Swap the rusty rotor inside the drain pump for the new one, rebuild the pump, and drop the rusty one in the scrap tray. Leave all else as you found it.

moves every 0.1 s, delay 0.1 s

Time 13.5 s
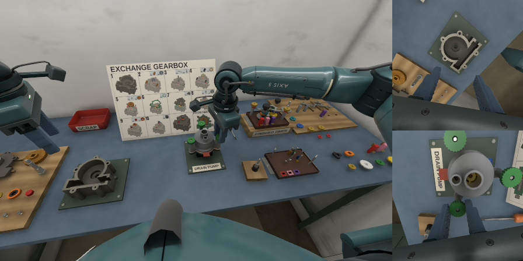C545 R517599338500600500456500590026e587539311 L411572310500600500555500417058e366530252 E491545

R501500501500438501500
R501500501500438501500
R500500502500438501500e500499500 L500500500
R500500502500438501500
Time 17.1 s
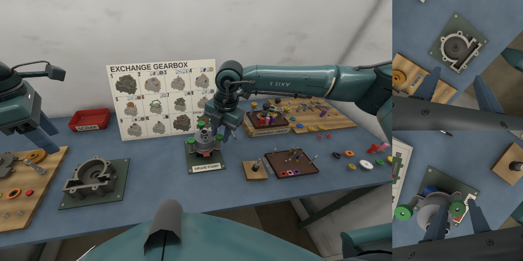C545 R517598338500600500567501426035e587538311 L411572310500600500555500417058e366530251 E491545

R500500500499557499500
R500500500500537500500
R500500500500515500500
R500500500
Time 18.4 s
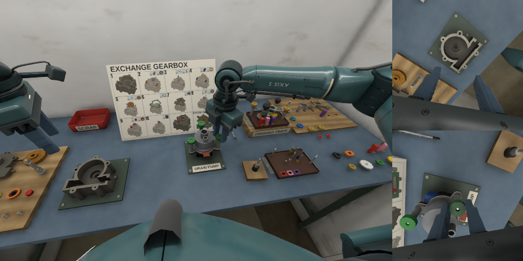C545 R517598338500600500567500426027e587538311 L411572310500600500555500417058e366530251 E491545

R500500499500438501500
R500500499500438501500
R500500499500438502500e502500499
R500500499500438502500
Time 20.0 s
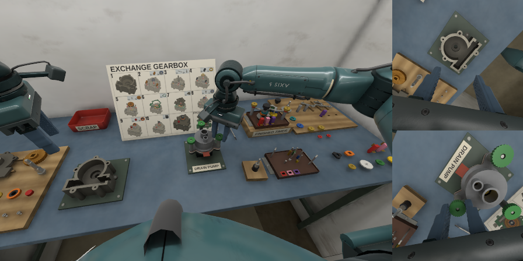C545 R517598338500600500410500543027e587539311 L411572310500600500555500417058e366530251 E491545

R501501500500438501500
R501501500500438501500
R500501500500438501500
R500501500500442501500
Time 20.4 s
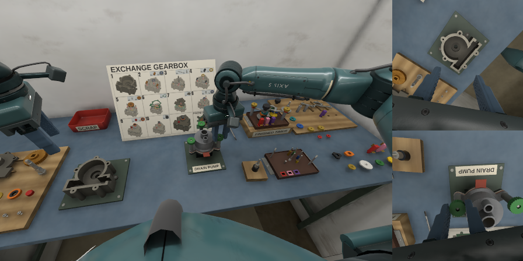C545 R517598338501600500410501457027e587540311 L411572310500600500555500417058e366530251 E491545

R500501500500463501500
R500501500499485501500
hold
hold
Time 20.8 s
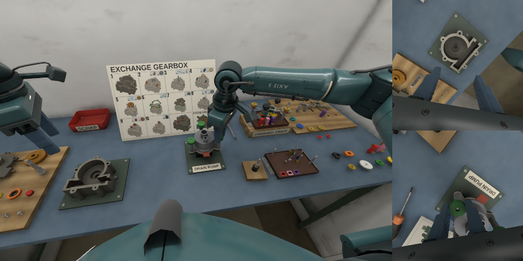C545 R517598338501600500445501416027e587540311 L411572310500600500555500417058e366530251 E491545

R500501500500525500510e501497500 Le500501500
R500501500500549500508
R500501500499561500500
R500499500500562500500
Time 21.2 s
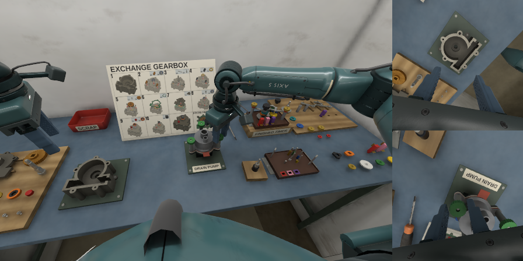C545 R517598338501600500421501438036e587539311 L411572310500600500555500417058e366530251 E491545

R500499500500562500500
R500500500500561500500e499496500
R500500500500562500500
R500500500500562499500
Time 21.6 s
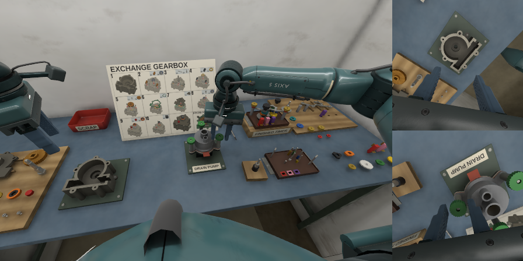C545 R517598338500600500402500521035e587539311 L411572310500600500555500417058e366530251 E491545

R500500500500562499500
R500500500500562499500
R500500500500561500500
R500500500500561500500
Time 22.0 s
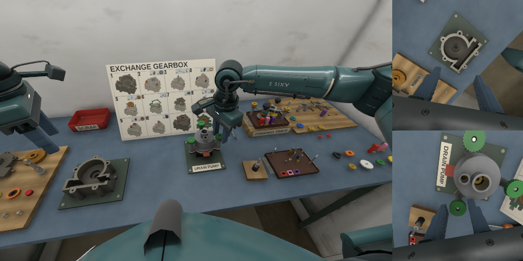C545 R517598338500600500455500589035e587539311 L411572310500600500555500417058e366530251 E491545

R500500500500562500500
R500500500500562499500e500498500
R500500500500562499500
R500500500500562499500
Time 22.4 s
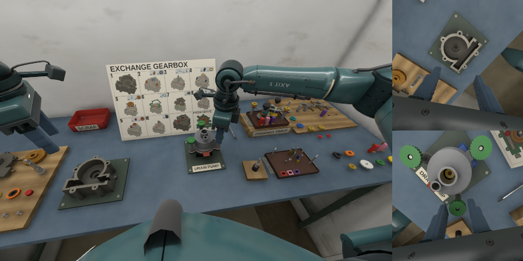C545 R517598338500600500540500592035e587539311 L411572310500600500555500417058e366530251 E491545

R500500500500562500500
R500500500500562500500e499496500
R500500500500562499500
R500500500500561499500
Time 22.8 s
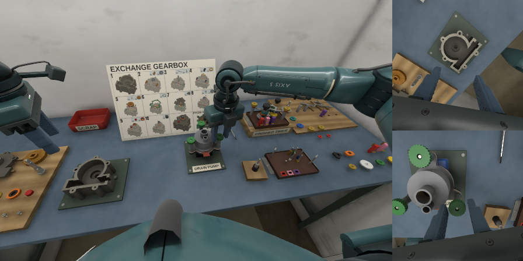C545 R517598338500600500596500527035e587538311 L411572310500600500555500417058e366530251 E491545

R500500500500561499500
R500500500500562500500
R500500500500562500500
R500500500500562499500
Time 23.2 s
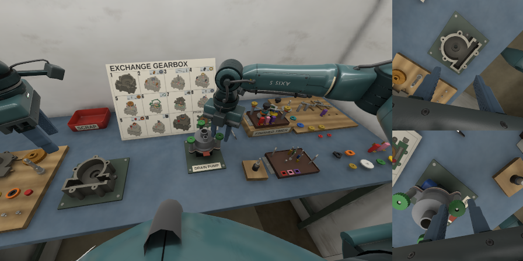C545 R517597338500600500582500443035e587538311 L411571310500600500555500417058e366530251 E491545

R500500500499562499500
R500500500500558500500e500498500
R500500500500537500500
hold
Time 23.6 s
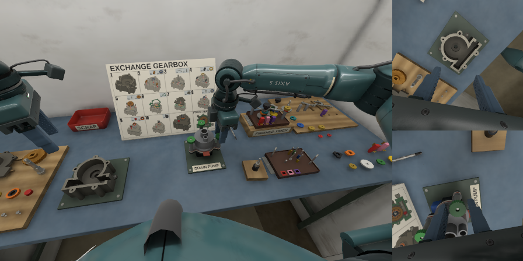C545 R517598338500600500510500400035e587538311 L411571310500600500555500417058e366530251 E491545

hold
R500500500500500500500
hold
hold
R500500500500476500465
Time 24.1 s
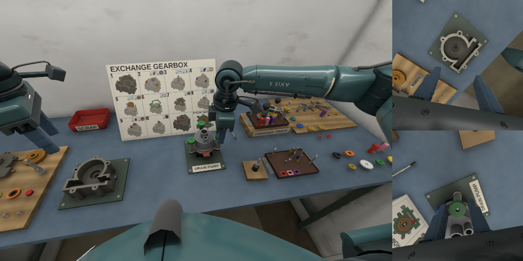C545 R517598338500600500497500400035e587538311 L411572310500600500555500417058e366530251 E491545

R500500500500451500500
R500500500500439501500
R500500499500438501500e500500500
R500500499500438501500
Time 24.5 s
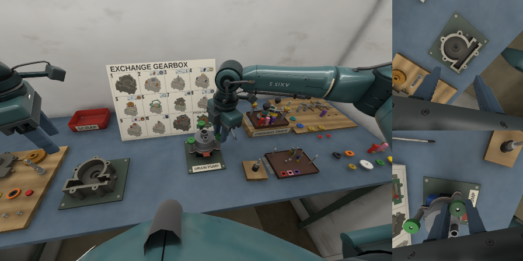C545 R517598338500600500559500419026e587539311 L411572310500600500555500417058e366530251 E491545

R500500499500438501500
R500500499500438501500
R500500499500438501500e500499500 Le500500499
R500501499500438501500
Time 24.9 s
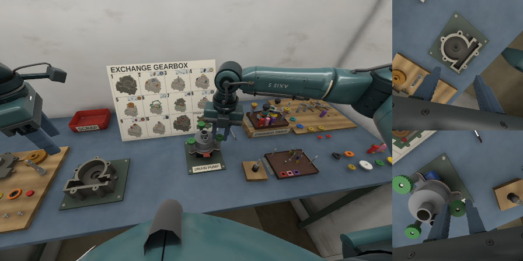C545 R517599338500600500600500494026e587540311 L411573310500600500555500417058e366530251 E491545

R501501499500438501500
R501501499500438501500
R501501499499438501500
R501501499499438501500e502499499
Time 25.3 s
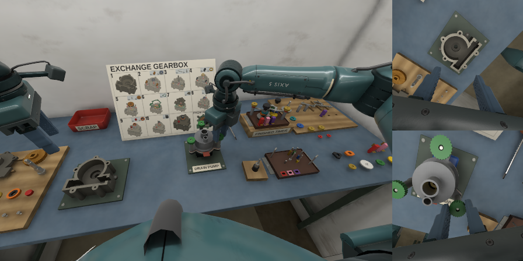C545 R517598338500600501568499574026e587539311 L411572310500600500555500417058e366529251 E491545

R501501499499438501500
R501501499499438501500
R501501499499438500500
R501501500499439500500
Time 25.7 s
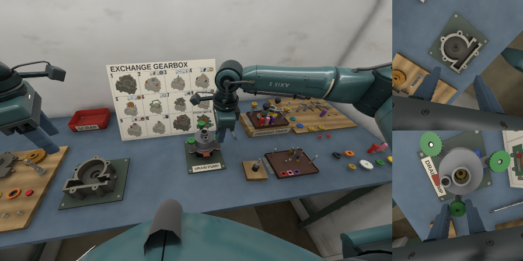C545 R517598338500600500486499599026e587539311 L411572310500600500555500417058e366529251 E491545

R501501500500438500500e500499500
R501501500500438500500
R501501500500438500500
R501501500500438501500
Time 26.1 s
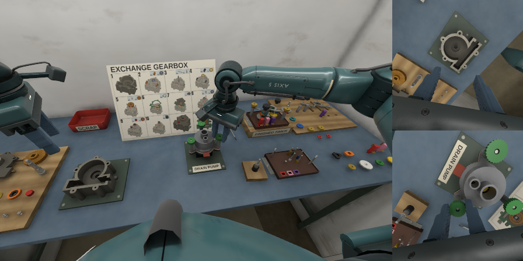C545 R517598338500600500415500552026e587539311 L411572310500600500555500417058e366529251 E491545

R501501500500438501500
R501501500500438501500e500498500 Le500501500
R501501500500438501500
R500501500499438501500
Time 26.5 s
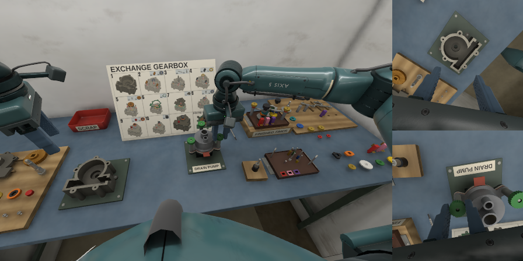C545 R517598338501600500405501468026e587539311 L411572310500600500555500417058e366529251 E491545

R500501500499442501500
R500501500499463501500
R500501500500485501500
hold
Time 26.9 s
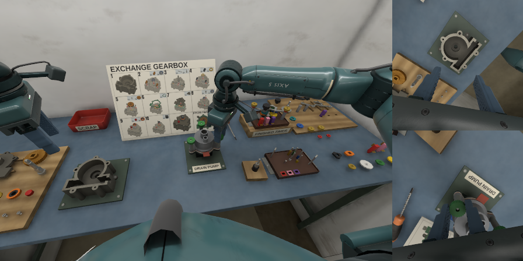C545 R517598338501600500445501417026e587540311 L411572310500600500555500417058e366529251 E491545

hold
R500501500499525500510
R500501500499549500509
R500501500500562500500e499496500
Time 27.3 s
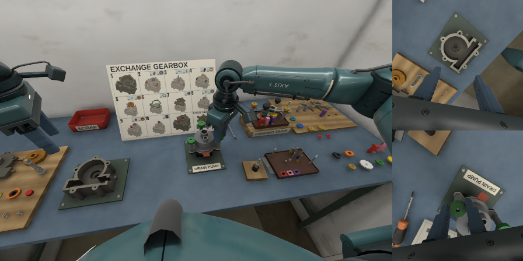C545 R517598338500600500429500430032e587540311 L411572310500600500555500417058e366529251 E491545

R500500500500562500500
R499499500500562499500
R500499500500562499500
R500500500500562499500
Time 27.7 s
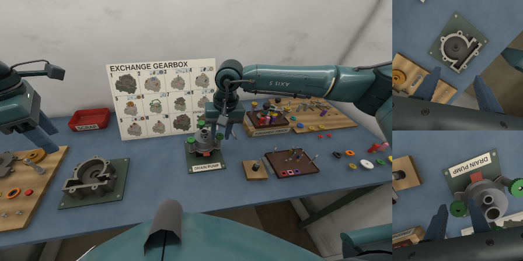C545 R517598338500600500401500511035e587538311 L411571310500600500555500417058e366529251 E491545

R500500500500562500500
R500500500500562500500
R500500500500562500500
R500500500500562499500e500497500
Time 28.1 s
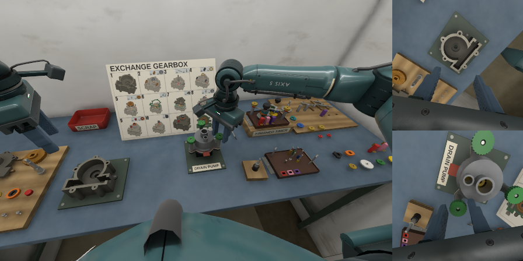C545 R517598338500600500445500584035e587539311 L411571310500600500555500417058e366529251 E491545

R500500500500562499500
R500500500500561499500
R500500500500561500500
R500499501500562500500
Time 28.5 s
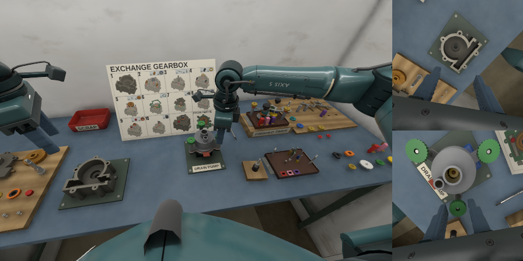C545 R517598338500600500529500596035e587539311 L411572310500600500555500417058e366529251 E491545

R500500500500562499500
R500500500500562499500e500498500
R500500500500562499500
R500500500500562499500
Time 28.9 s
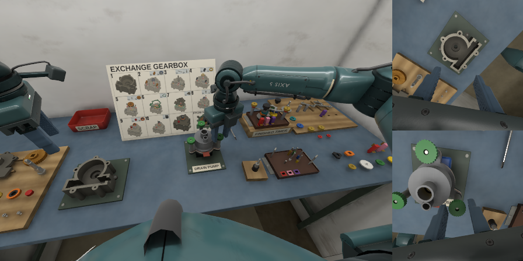C545 R517598338500600500593500538035e587539311 L411572310500600500555500417058e366529251 E491545

R500500500500562499500e500498500
R500500500500562500500
R500499500500561500500
R500500500500561499500
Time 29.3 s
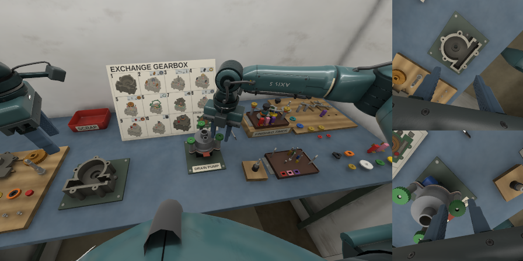C545 R517598338500600500588500452035e587538311 L411572310500600500555500417058e366529251 E491545

R500500500500562499500e500497500
R500500500500562499500
R500500500500558500500
R500500500500537500500
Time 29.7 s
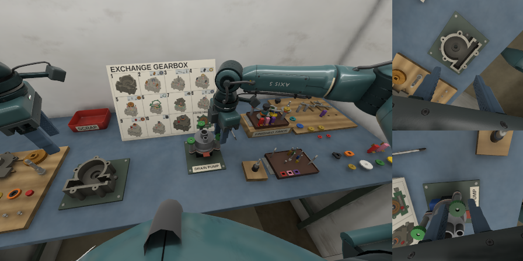C545 R517598338500600500520500402035e587538311 L411572310500600500555500417058e366529251 E491545

R500500500500515500500
hold
hold
R500500500499475500465
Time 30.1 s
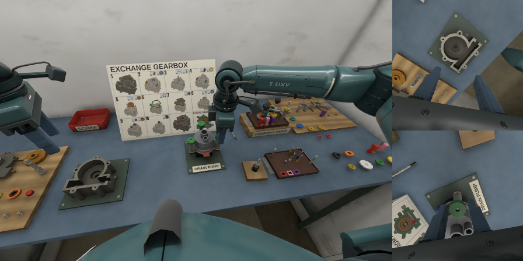C545 R517598338500600501497501400035e587538311 L411572310500600500555500417058e366529251 E491545

R500500500500451500500
R500500500500439501500
R500500500500438501500e499497500
R500500499500438501500
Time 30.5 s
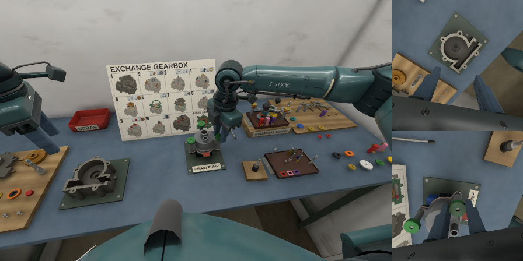C545 R517598338500600500559500419026e587539311 L411572310500600500555500417058e366529251 E491545

R500500499500438501500
R500500499500437501500
R500500499500438501500
R500500499500438501500
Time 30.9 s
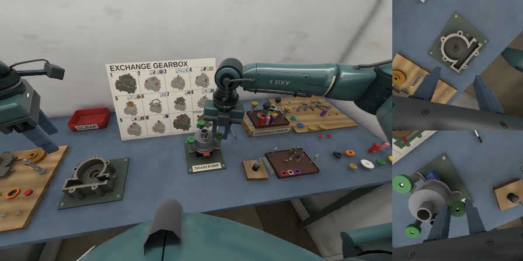C545 R517597338500600500600500495026e587537311 L411571310500600500555500417058e366529251 E491545

R500500499500438501500e502498499
R501500499500438501500
R501500499499438501500
R501500499499438501500
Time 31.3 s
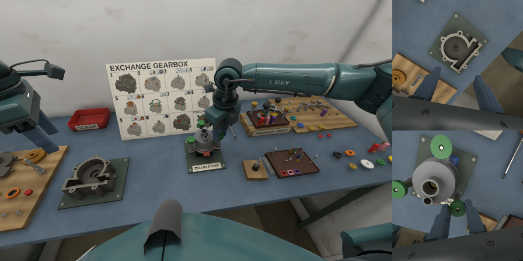C545 R517597338501600501568499574026e587537311 L411571310500600500555500417058e366529251 E491545

R501500499499438501500
R501500499499438501500e503501499
R501501499499438501500 Le500500501
R501501500499438501500
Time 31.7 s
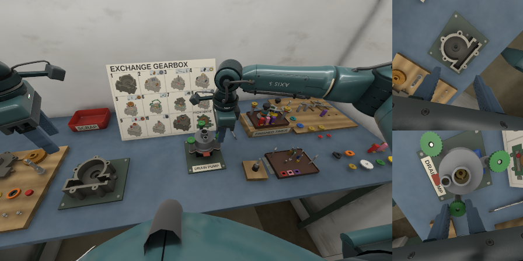C545 R517598338500600501486499599026e587539311 L411572310500600500555500417058e366530251 E491545

R501501500499438500500e500500500
R501501500499438500500
R501501500499438500500
R501501500499438500500
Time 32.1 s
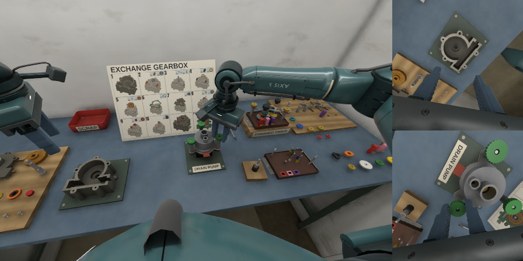C545 R517598338500600500414500552026e587539311 L411572310500600500555500417058e366530251 E491545

R501501500499438500500
R501501500500438501500e501498499
R501501500500438501500
R500501500500438500500
